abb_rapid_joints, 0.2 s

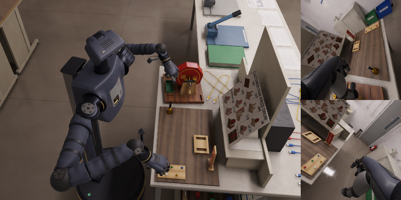R joints 73 82 -67 131 71 -66 37, 449 -293 324, 0 0 -100, 97 25 0, 46, tips 15 5 125, 15 88 125, 6 44 74, -10 40 66, -21 39 59. L joints -45 47 54 135 82 -73 -33, 317 400 245, 12 10 -99, -78 62 -3, 23, tips 16 -18 108, 17 -69 108, 6 -43 74, -10 -40 66, -21 -39 59. Torso joints 755. Base. Camera 620 -975 1535, -21 66 -73, 95 32 2
T_ROB_R: MoveAbsJ [73.1,82.3,-66.9,130.7,71.3,-65.8,36.9], vmax, fine, tool0;
T_ROB_R: g_MoveTo 45.8;
T_ROB_R: Set_thumb [15.3,5.3,124.7];
T_ROB_R: Set_index [15.4,88.4,125.4];
T_ROB_R: Set_middle [6.0,43.8,74.3];
T_ROB_R: Set_ring [-9.9,40.3,66.0];
T_ROB_R: Set_little [-21.3,38.9,59.4];
T_ROB_L: MoveAbsJ [-44.9,47.1,54.3,135.0,81.9,-72.8,-33.2], vmax, fine, tool0;
T_ROB_L: g_MoveTo 23.4;
T_ROB_L: Set_thumb [16.2,-17.7,107.6];
T_ROB_L: Set_index [17.0,-68.7,107.7];
T_ROB_L: Set_middle [6.4,-43.4,74.1];
T_ROB_L: Set_ring [-10.2,-39.9,65.9];
T_ROB_L: Set_little [-21.2,-39.4,59.4];
Set_torso [755.0];
Set_base [0.0,0.0,0.0];

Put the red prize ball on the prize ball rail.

T_ROB_R: MoveAbsJ [73.0,82.3,-66.9,130.6,71.3,-65.8,36.9], vmax, fine, tool0;
T_ROB_R: g_MoveTo 46.2;
T_ROB_R: Set_thumb [15.2,4.7,124.7];
T_ROB_R: Set_ring [-10.0,40.4,66.1];
T_ROB_R: Set_little [-21.1,39.5,58.7];
T_ROB_L: MoveAbsJ [-41.4,51.6,43.3,139.1,74.2,-68.6,-21.3], vmax, fine, tool0;
T_ROB_L: g_MoveTo 15.1;
T_ROB_L: Set_thumb [16.8,-23.7,106.2];
T_ROB_L: Set_index [17.0,-66.1,107.2];
T_ROB_L: Set_middle [6.3,-43.6,73.5];
T_ROB_L: Set_ring [-10.3,-39.8,65.8];
T_ROB_L: Set_little [-20.9,-39.5,59.5];
